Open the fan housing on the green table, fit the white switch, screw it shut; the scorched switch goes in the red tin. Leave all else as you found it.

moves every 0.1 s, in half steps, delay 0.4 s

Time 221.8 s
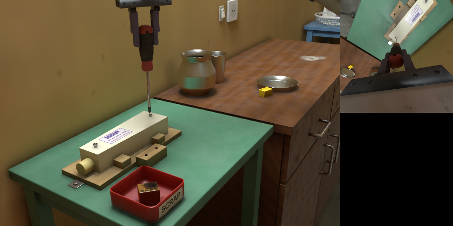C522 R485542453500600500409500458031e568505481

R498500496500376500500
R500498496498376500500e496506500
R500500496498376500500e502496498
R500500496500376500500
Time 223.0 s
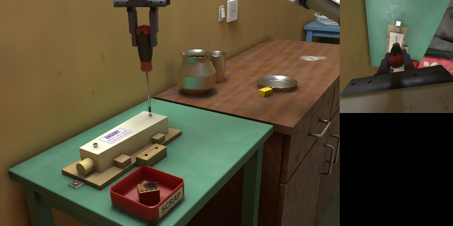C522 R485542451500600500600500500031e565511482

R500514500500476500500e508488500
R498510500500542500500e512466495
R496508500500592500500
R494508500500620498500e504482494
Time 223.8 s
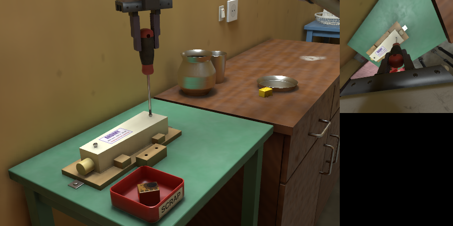C522 R486543451500600500593500536031e568507482

R496508504500626500500e502496500
R498508504500626500500e502500502
R498508506498626500500e500512506
R500508506500628500500e504504504
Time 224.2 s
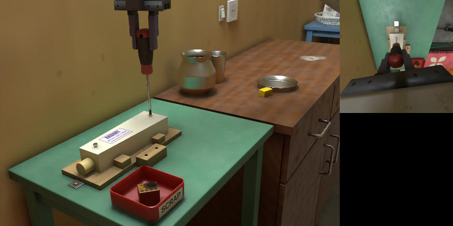C522 R485543451500600500582500442031e569502479

R500508504500628500500e506500502
R502508504500626500500e506502504
R502508504500626500500e508498502
R502508502500626500500e504506506
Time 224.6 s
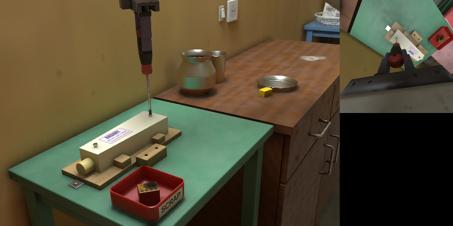C522 R485543452500600500520500402031e568502479

R502508502500628500500e506502504
R502508500500628500500e506502504
R502508500500626500500e506512508
R502508498502626500500e504508506
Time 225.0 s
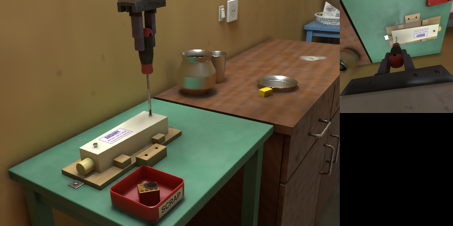C522 R485543453500600500430500429031e569501480

R502508498500626500500e506498502
R502508498500628500500e506500502
R502508496500620500500e506496500
R500508498500578500500e504496500
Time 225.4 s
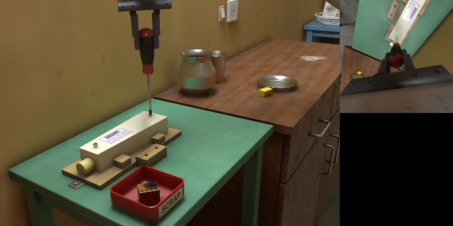C522 R486543453500600500400500497031e570502480

R500508500500534500500
R498508500
hold
R498506500
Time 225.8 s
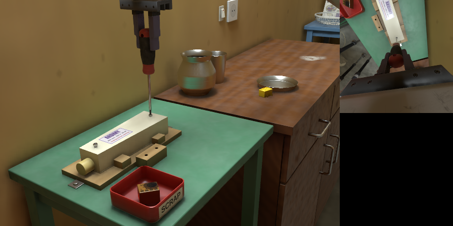C522 R486543452500600500432500574031e571500480

R500498502
R500488502500492500500
R498486502500452502500
R498492502500408502500
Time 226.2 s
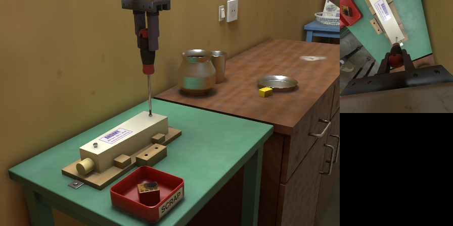C522 R486543452500600500435500576031e570500480

R498500504500382500500
R496500504500376500500
R496500500500376500500
R496500500500376500500
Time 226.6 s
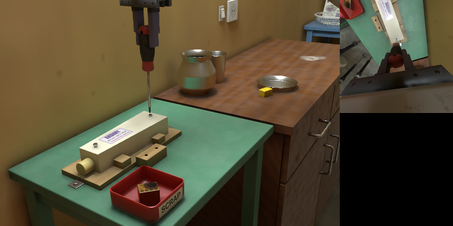C522 R486542452500600500414500552031e570502480

R496500500500376500500
R496500500500376500500e484532503
R496500500500376500500e492512500
R496500498500376500500e496500498
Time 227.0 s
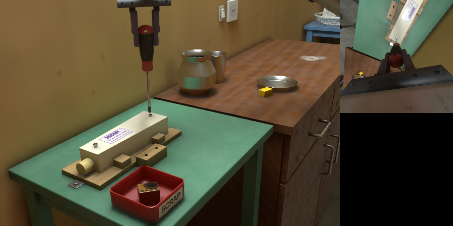C522 R486542453500600500402500479031e568506482

R496498496500376500500
R498500494498376500500e498502500
R498500496498376500500e500496498
R500498496500376500500
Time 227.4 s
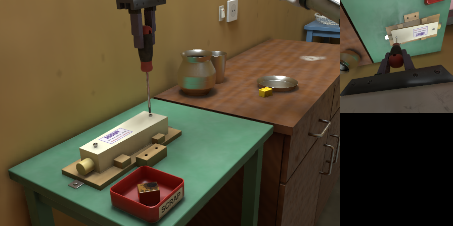C522 R485542453500600500463500407031e566510482

R502500496500376500500e498504500
R502500496500376500500e502496500
R502498496498376500500
R504498496498376500500e502496500
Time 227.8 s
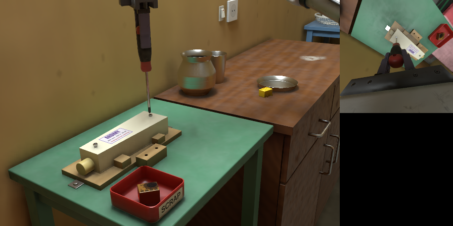C522 R484542452500600500547500412031e565511481

R504502498498376500500e506492500
R506500498500376500500
R506502498500376500500e504500502
R504506500500384500500e506500504
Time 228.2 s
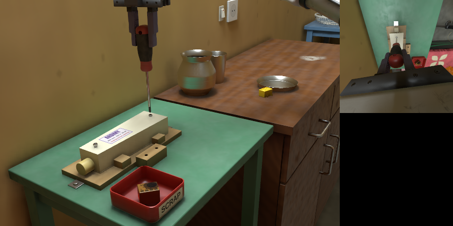C522 R485542451500600499598500479031e565511482

R502510502500424500500
R500514500500476500500
R498512498500542500500
R496508500500592500500
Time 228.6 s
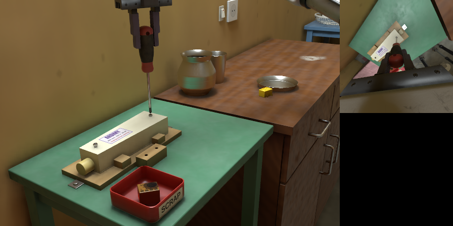C522 R486542451500600500580500559031e566510482

R496508500500620500500
R494508502500626500500
R494508502500626500500e502486494
R496508504500626500500
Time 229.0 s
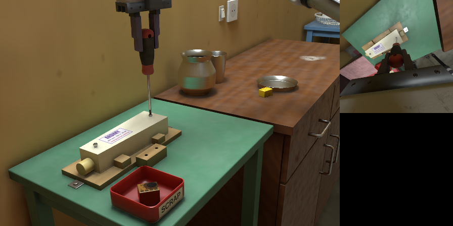C522 R486544451500600500589500546031e567509482

R496508504500626500500
R498508506498628500500
R498508506500628500500e506490498
R498508506500626500500e504500502
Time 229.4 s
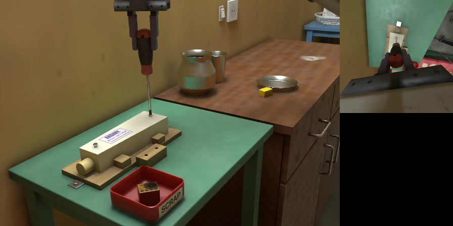C522 R485544451500600501596500472031e567506481

R500508504500626500500e504496500
R500508504500626500500e504504504
R502508504500628500500e506500502
R502508504500628500500e504508506
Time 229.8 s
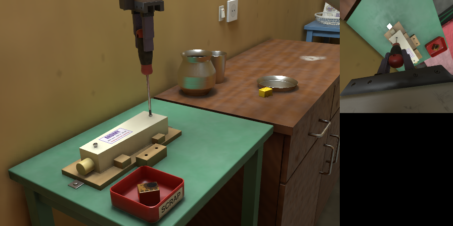C522 R485544452500600500540500408031e568502480

R504508502500626500500e508500504
R502508502500626500500e504506506
R502508500500626500500e504504504
R502508500500626500500e504502504
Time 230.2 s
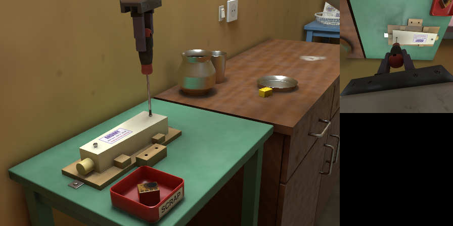C522 R485544453500600500456500410031e569502480

R502508498500626500500e504504504
R502508498500628500500e504508506
R502508496500628500500e506496500
R502508496500618500500e510482495
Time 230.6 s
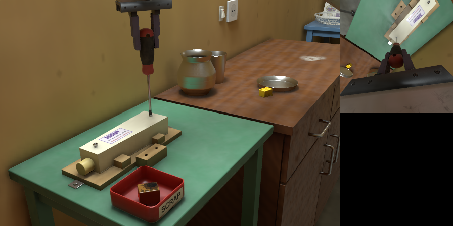C522 R486544453500600500401500486031e570502480

R500508498500578500500e508484494
R498508500500534500500
hold
hold
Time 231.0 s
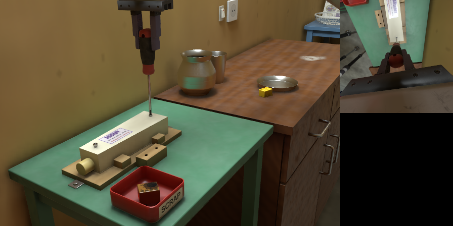C522 R486544452500600500424500565031e571500480

R500498500
R500488500500494502500
R500486502500454502500
R500492504498408500500
R498500504498382500500
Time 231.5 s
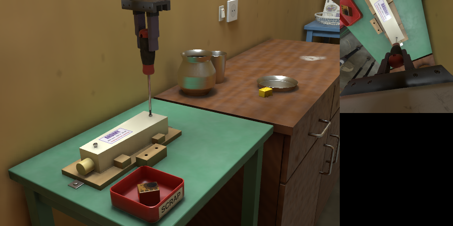C522 R486544452500600500434500575031e571499479

R494502504500376500500
R496498502502376502500
R496498500500376500500
R496500500500376500500
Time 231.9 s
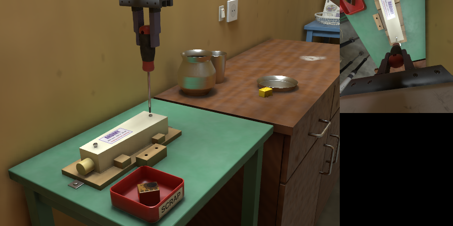C522 R486542452500600499409500542031e570502481

R494500500500376500500
R496500498500376500500
R496500498500376500500e492510500
R496500496500376500500
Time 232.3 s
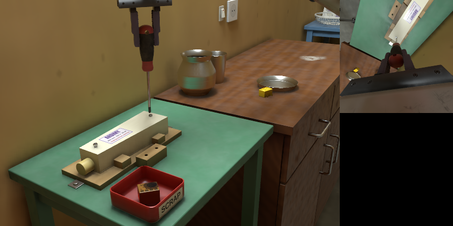C522 R486542453500600500405500469031e568506482

R498500496500376500500
R500500496498376500500e500500500
R500500496498376500500e504490498
R500498496500376500500
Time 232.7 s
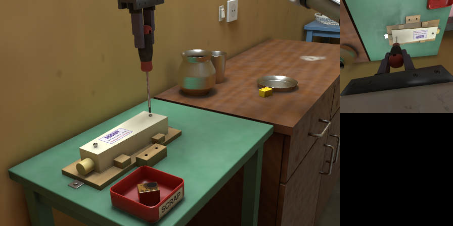C522 R485542453500600500463500407031e566510482

R502500494500374500500e502498500
R502500496498376500500e504496500
R504498498498376500500
R504500498500376500500e504500502
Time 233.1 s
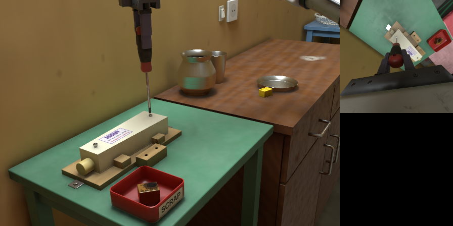C522 R484542452500600500556500417031e565511482

R504502498500376500500e506496502
R506500498500376500500
R506504498498384500500e504498502
R502512500500424500500
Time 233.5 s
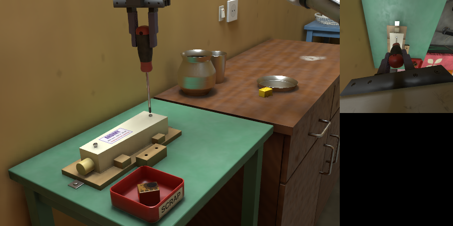C522 R485542451500600500598500479031e565511482

R502514502500476500500e508494502
R498512500500542500500e506490498
R496508500500592500500
R494508500500620500500
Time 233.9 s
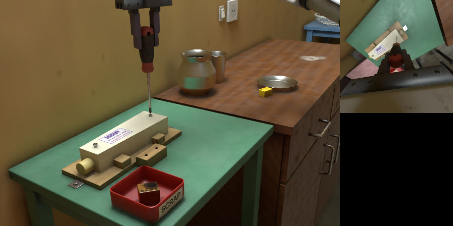C522 R486543451500600500580500560031e566511482

R494508502500626500500e502488496
R494508504500626500500
R496508504500626500500
R496508504500628500500
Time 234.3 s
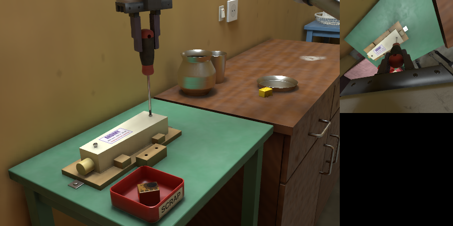C522 R486544451500600500593500536031e567507481

R498508506500628500500e504490498
R498508506500626500500e502500502
R498508506500626500500e504496500
R500508506500626500500e502502502
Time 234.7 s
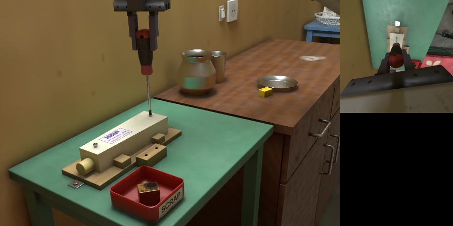C522 R485544451500600500592500462031e568504480

R502508504500628500500e506500502
R502508504500628500500e504508506
R502508504500626500500e506504504
R502508502500626500500e504504504
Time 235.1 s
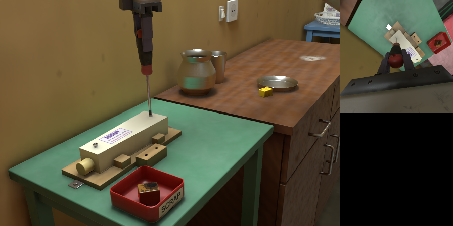C522 R484544452500600500520500402031e569502480

R504508502500626500500e504502504
R504508500500626500500e506500504
R502508500500628500500e504502504
R502508498500628500500e500510506
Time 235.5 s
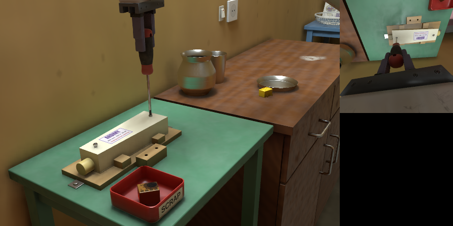C522 R485544453500600500438500421031e569502480

R502508498500626500500e504500502
R502508496500626500500e508484494
R500508496500618500500
R500508498500578500500
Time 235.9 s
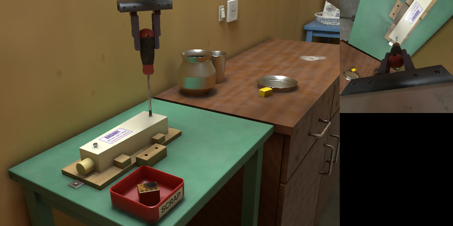C522 R486544453500600500401500486031e570501480

R500508500500534500500
hold
hold
R498498502
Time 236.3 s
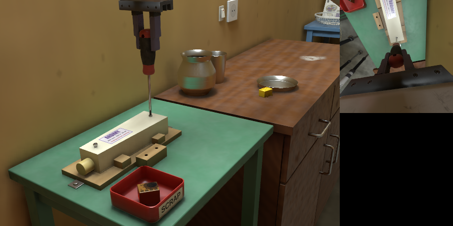C522 R486544452500600500429500571031e571498479

R498488502498494500500
R498486502498454500500
R500492502500408502500
R498500504500382502500
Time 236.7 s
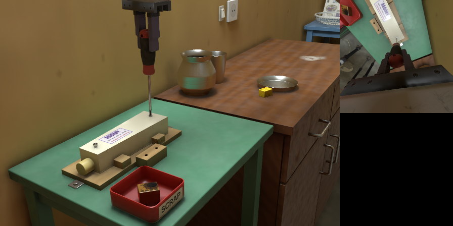C522 R487544452500600500434500575031e572497479

R496500504500376500500
R496500502500376500500
R496500500500376500500
R496500500500376500500
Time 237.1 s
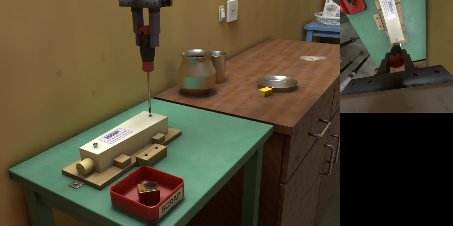C522 R486542452500600500409500542031e571501480

R494498500500376500500
R494500498500376502500
R496500498500376500500
R498500496500376500500e494508500
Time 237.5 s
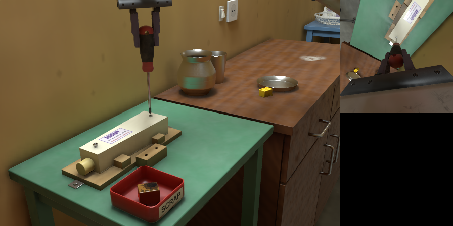C522 R485542453500600500409500458031e568507481

R498500496498376500500
R498500496498376500500
R498500496500376500500e500496498
R500500494500376500500
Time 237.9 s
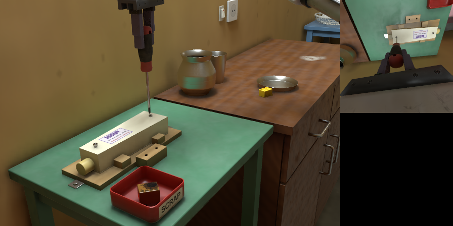C522 R485542453500600500463500407031e566510482

R504498494500376500500e502496500
R504500496498376500500e504492500
R504500498498376500500
R504498498500376500500
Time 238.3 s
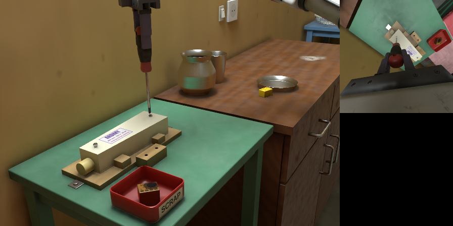C522 R484542452500600500547500412031e565512482

R504500496500374500500e506500502
R504502498500376500500e508494502
R506504500500384500500
R504504500498424500500
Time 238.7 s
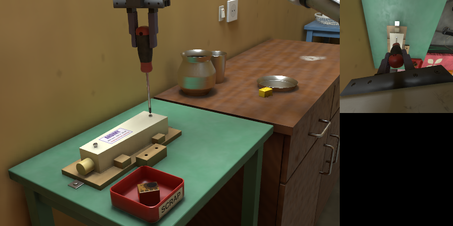C522 R485542451500600500598500478031e565510482

R500502500500468500500
hold
hold
R500508502
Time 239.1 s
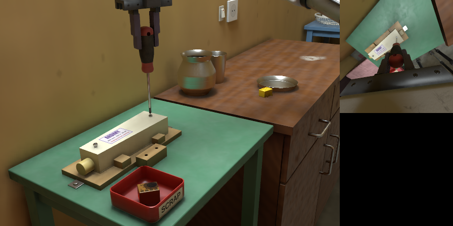C522 R486543451500600500575500566031e566512483

R500514502500508500500
R498512502500548500500
R496506500500592500500
R494508502500618500500
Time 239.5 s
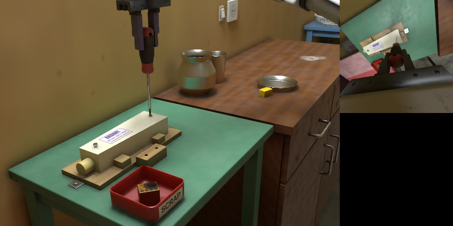C522 R486543451500600500571500570031e566513483

R494508502500624500500
R496508504500626500500
R496508504500626500500
R496508504500626500500
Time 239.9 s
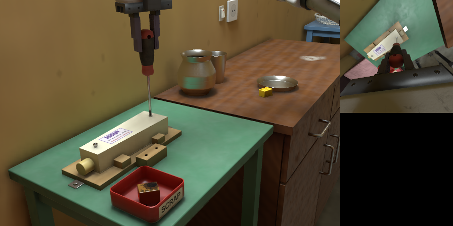C522 R486544451500600500589500545031e566511483

R496508504500626500500
R498508506500626500500
R498508506500626500500e506492498
R500508506500626500500e506500502
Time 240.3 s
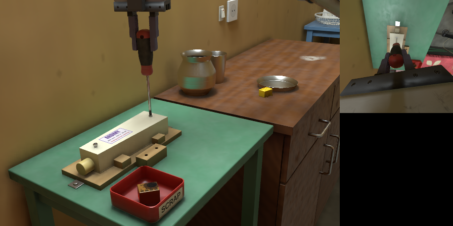C522 R485544451500600500592500462031e567506481

R500508504500626500500e502510506
R502508504500626500500e506500504
R502508502500626500500e504508506
R504508502500626500500e508502504
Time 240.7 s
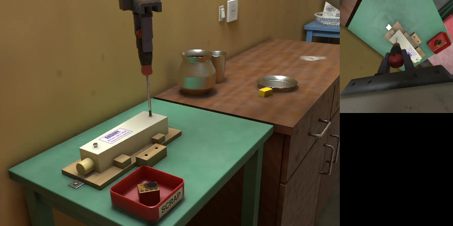C522 R485544452500600500530500405031e569502480

R504508502500626500500e506506506
R504508500500628500500e506502504
R502508500500624500500e506496502
R498500500500496500500e500500500
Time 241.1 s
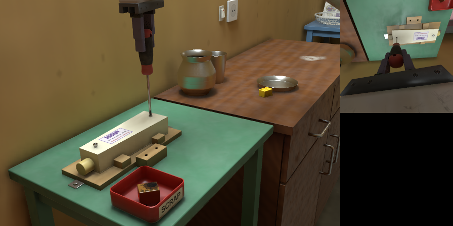C522 R485544453500600500438500421031e569502480

hold
hold
hold
hold
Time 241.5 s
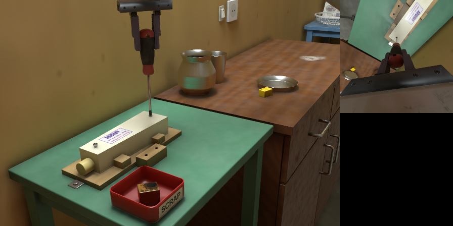C522 R486544453500600500401500483031e570502480

R500494500500496500500
R500488500
R500482500
R500474500
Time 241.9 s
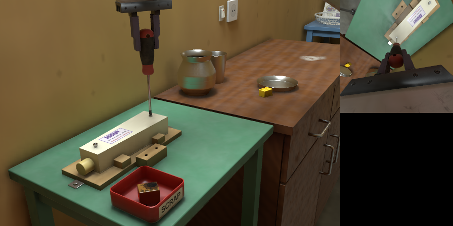C522 R486544453500600500407500463031e570502480

hold
R502472498
hold
hold
